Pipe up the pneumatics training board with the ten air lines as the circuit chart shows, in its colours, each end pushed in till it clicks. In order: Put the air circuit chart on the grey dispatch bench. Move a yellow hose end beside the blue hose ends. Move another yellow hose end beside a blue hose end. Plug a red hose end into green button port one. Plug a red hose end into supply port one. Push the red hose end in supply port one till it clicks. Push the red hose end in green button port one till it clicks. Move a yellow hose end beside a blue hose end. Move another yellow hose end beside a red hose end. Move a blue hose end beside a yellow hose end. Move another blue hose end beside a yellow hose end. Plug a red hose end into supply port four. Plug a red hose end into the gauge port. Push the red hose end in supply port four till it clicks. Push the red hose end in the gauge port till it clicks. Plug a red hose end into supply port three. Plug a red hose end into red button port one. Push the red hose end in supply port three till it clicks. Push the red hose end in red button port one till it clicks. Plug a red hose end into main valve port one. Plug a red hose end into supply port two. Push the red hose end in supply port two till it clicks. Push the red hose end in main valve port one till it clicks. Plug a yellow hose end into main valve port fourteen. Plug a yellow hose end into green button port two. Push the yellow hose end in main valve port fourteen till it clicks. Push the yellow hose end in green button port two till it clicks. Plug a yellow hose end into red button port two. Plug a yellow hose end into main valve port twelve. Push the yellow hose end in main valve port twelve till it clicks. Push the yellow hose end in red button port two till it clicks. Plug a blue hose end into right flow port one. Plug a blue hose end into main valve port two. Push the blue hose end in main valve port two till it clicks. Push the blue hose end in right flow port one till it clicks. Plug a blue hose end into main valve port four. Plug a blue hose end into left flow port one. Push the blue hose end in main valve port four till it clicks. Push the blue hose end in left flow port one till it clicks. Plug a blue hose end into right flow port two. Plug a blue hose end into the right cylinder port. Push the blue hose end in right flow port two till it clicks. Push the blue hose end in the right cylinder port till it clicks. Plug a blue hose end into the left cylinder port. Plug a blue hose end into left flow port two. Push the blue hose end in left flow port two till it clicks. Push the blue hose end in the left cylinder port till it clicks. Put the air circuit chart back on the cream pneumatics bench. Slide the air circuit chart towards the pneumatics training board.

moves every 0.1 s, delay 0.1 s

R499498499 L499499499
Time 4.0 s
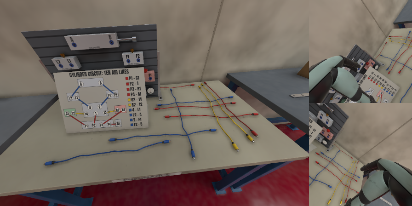C540 R557492291500600500514500599081t513490603i518589604m503590605e603489230 L484478308500600500486500401081t513510603i518411604m503411605e426482264 E508523

R499496498 L499496498
R499490496e500493498 L499490496e500491495
R499483495501500500500e500485496 L499483495501500500500e499482491
R499477495e499478495 L499477494e499476491
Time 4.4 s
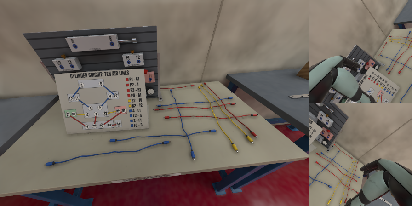C539 R557491291500600500514500599081t513490603i518589604m503590605e602490230 L484478308500600500486500401081t513510603i518411604m503411605e427483264 E508523

R499475496e497476495 L499475495e502475492
R499473498e496474495 L499473498e504475493
R500475500e496476496 L499475500e503477495
R500478501e498478496 L500478501501500500500e502479496
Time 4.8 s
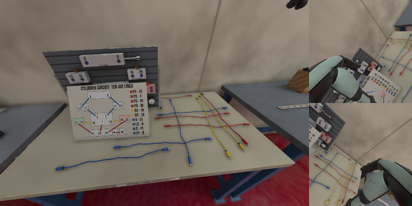C535 R558493299500600500515500599081t513490603i518589604m503590605e602491235 L485480316500600501485501401081t513510603i518411604m503411605e429483267 E508523

R500479500501500500500e498479496 L500479500e501480497
R499479499e498479497 L499479499e501480496
R499480499e498479497 L499480499e501480497
R499481499e498479497 L499481499e501480498
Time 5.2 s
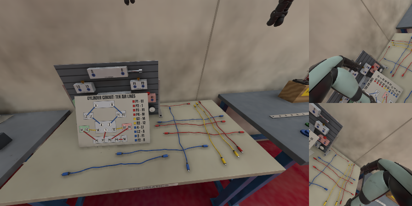C533 R559496305500600501515499599081t513490603i518589604m503590605e602493239 L486483322500600501485501401081t513510603i518411604m503411605e431485271 E508523

R499479500e497479498 L499479499e503480498
R500479500500500500500e497479498 L500479500e504481498
R500481500e498480498 L500481501e502481499
R500481500e498479499 L500481501499500500500e502481499
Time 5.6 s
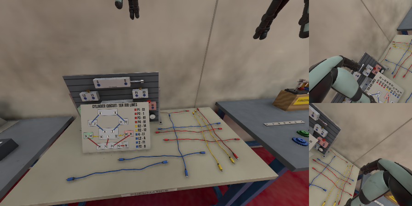C530 R560498311500600501515499599081t513490603i518589604m503590605e602494243 L487485328500600501485501401081t513510603i518411604m503410605e433487276 E508523

R500479500e497478499 L499480500e503480499
R500481501500500500500e497479499 L499481500e501481499
R499486501e500481500 L499486501e498483501
R499492501499500500500e501489501 L500492501e498490502
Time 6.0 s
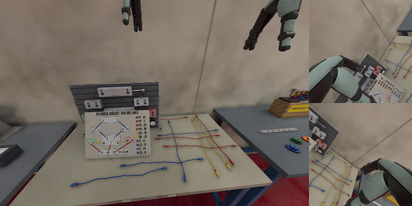C528 R561502317500600500515500599081t513490603i518589604m503590605e602496247 L488488334500600500485500401081t513510603i518411604m503411605e434489280 E508523

L500497501
hold
hold
hold
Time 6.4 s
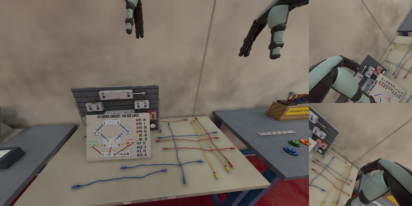C528 R561503318500600499515501599081t513490603i518589604m503590605e602496248 L488490335500600500485500401081t513510603i518411604m503411605e434490281 E508523

hold
R499498497 B501500503
R499498498 B506502515
B514505533
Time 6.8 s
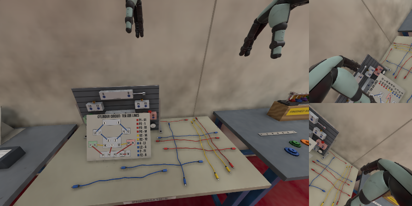C528 R561503318500600500515500599081t513490603i518589604m503590605e602496248 L488489335500600501485501401081t513510603i518411604m503410605e434490282 E508523

B521506548
B524507556
B523508555
B520507546
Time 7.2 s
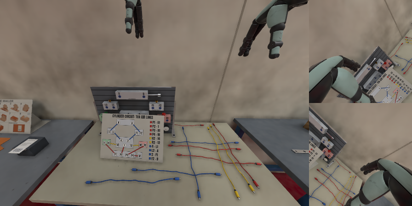C528 R561503318500600499515501599081t513490603i518589604m503590605e601496247 L488490336500600500485500401081t513510603i518411604m503411605e433490280 E508523

B514504531
B506502514
hold
hold
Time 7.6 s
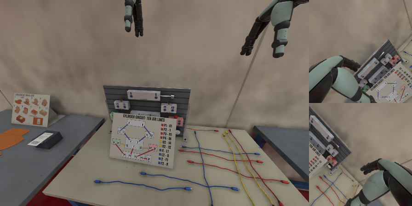C528 R561502317500600500515500599081t513490603i518589604m503590605e603496246 L488489334500600500485500401081t513510603i518411604m503411605e433489280 E508523

hold
hold
hold
hold
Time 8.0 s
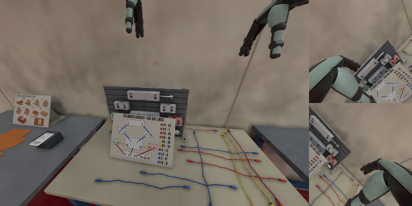C528 R561503318500600499515501599081t513490603i518589604m503590605e602496248 L488489336500600500485500401081t513510603i518411604m503411605e434490281 E508523

hold
hold
hold
E502500
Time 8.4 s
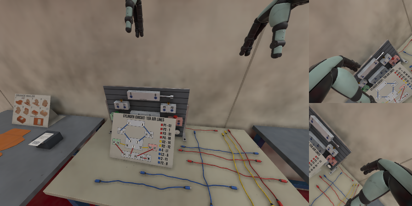C528 R561503318500600500515500599081t513490603i518589604m503590605e602496248 L488489335500600501485501401081t513510603i518411604m503411605e433490281 E508523

E518503
E545509
R499499500 E577516
E608522
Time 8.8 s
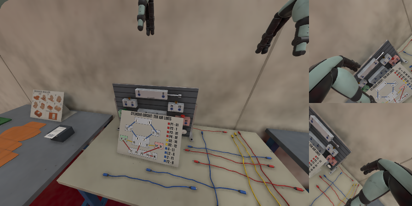C530 R575502307500600500530500595081t513490603i518589604m503590605e604496232 L505489336500600500470500405081t513510603i518411604m503411605e443489291 E518525

E631526
E644528
E646529
E636527
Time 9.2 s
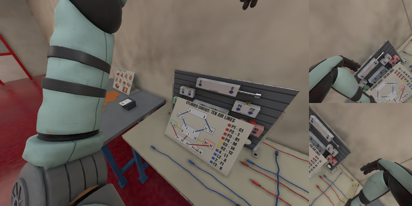C535 R607500252500600500579500562081t513490603i518589604m503590605e589494174 L566487315500600500421500438081t513510603i518411604m503411605e489487313 E552532

E616523
E586517
E551510
hold
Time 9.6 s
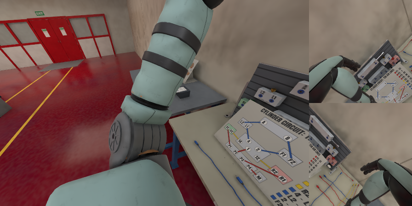C538 R608499207500600500597500524081t513490603i518589604m503590605e558493143 L596485281500600500403500477081t513510603i518411604m503411605e525486311 E576537

hold
hold
hold
hold
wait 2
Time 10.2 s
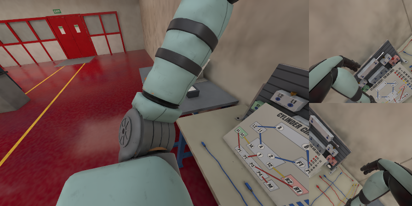C538 R607499203500600500598500521081t513490603i518589604m503590605e556493141 L598485278500600500402500479081t513510603i518411604m503411605e528486310 E578537

L501500499501501500500
L507504497503502499500
L515509494505504498500e518511497
L523513492506507498500e528518496
L532519491506509498500e535524495
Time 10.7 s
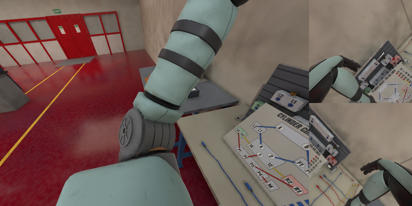C538 R607499203500600500598500521081t513490603i518589604m503590605e556493141 L603488276502600506401503484081t513510603i518411604m503410605e535490309 E578537

L538526492506509497500e539531495
L541532495505509497500e541540496
L542538501503508498500e542549496
L543546509500505499500e539556497
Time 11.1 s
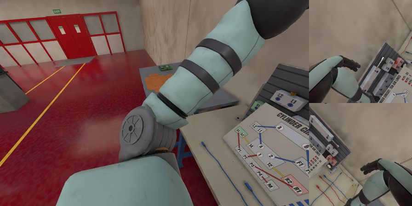C538 R607499203500600500598500521081t513490603i518589604m503590605e556493141 L618499274506599513400506497081t513510603i518411604m503410605e548501307 E578537

L543555518497502500500e535563498
L539563528496499502500e530566498
L533572536495495505500e522567498
L525578540494493507500e515566498
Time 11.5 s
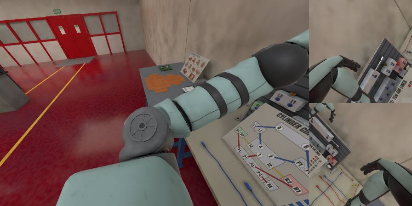C538 R607499203500600500598500521081t513490603i518589604m503590605e555493141 L639527283503600508400503500081t513510603i518411604m503410605e565535305 E578537

L516579540495492509500e507561498
L507576536496492510500e503552498
L500566530497493509500e500543498
L496549523498494507500e498531497
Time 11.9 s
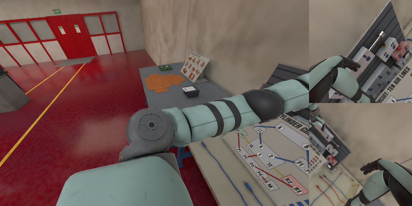C538 R607499203500600500598500521081t513490603i518589604m503590605e555492141 L645561299488599499401488489081t513510603i518411604m503410605e566558305 E578537

L496530514500496505500e498517498
L497512505e499506499
hold
hold
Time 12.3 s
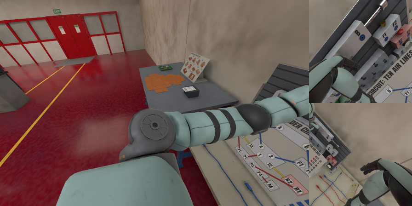C538 R607499203500600500598500521081t513490603i518589604m503590605e555492141 L644572304483598497403482484081t513510603i518411604m503410605e566563304 E578537

hold
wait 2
L497498500
L496497500
hold
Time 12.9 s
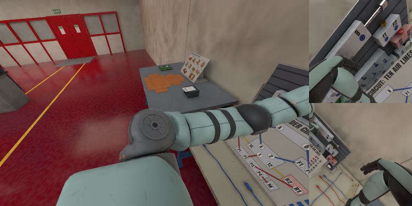C538 R607499203500600500598500521081t513490603i518589604m503590605e555493141 L644572304483598498403483484081t513510603i518411604m503410605e566563304 E578537

hold
Lm500501500
L498501500t500494501i500506501m500506500
L498505500499500500500t500489501i500511501m500512500
L499511499t500489501i500512501m500512500
